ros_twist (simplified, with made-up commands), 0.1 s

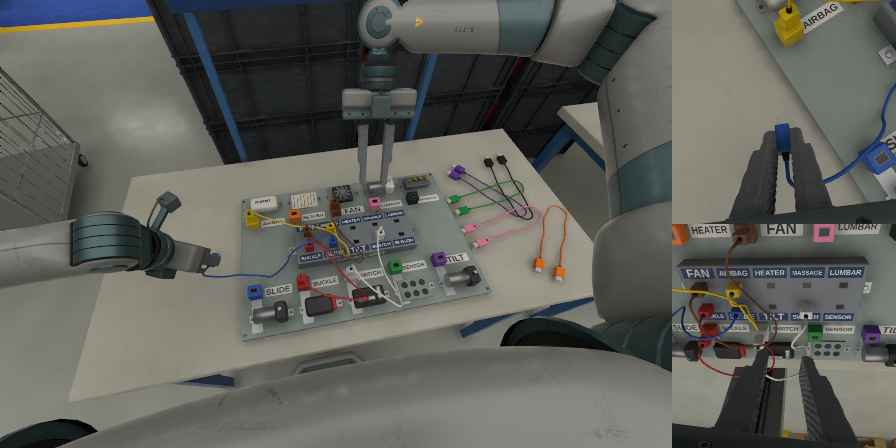R 491 -163 217, -46 8 -88, -17 -99 0, 33. L 441 219 74, 32 -15 -94, -42 -91 1, 14. Base. Head -11 57. Camera 124 -12 644, 53 -10 -84, -19 -98 0

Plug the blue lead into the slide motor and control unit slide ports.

right_twist: {linear: {x: 0.000, y: 0.000, z: 0.000}, angular: {x: 0.00, y: 0.00, z: 0.00}}
right_gripper: {position: 0.033}
left_twist: {linear: {x: -0.004, y: -0.019, z: 0.042}, angular: {x: 0.18, y: 0.42, z: 0.60}}
left_gripper: {position: 0.000}
cmd_vel: {linear: {x: 0.000, y: 0.000}, angular: {z: 0.00}}
head: {pan: 0.00, tilt: 0.00}
